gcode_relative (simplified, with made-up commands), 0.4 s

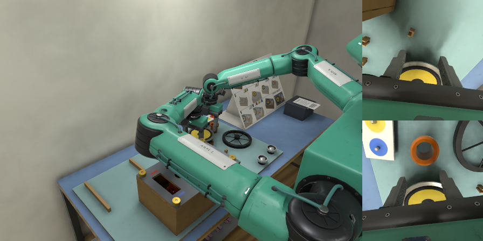R 683 -192 61, -2 5 -100, -97 -23 0, 60. L 652 -65 62, 1 -5 -100, 97 24 0, 60. Base. Camera 15 618 716, 62 -59 -51, -69 -72 0

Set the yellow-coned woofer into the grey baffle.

T1 G91 G1 X-1.5 Y7.3 Z2.0 A0.1 B-0.1 C0.0 S60.3
T2 G91 G1 X2.1 Y-7.8 Z1.9
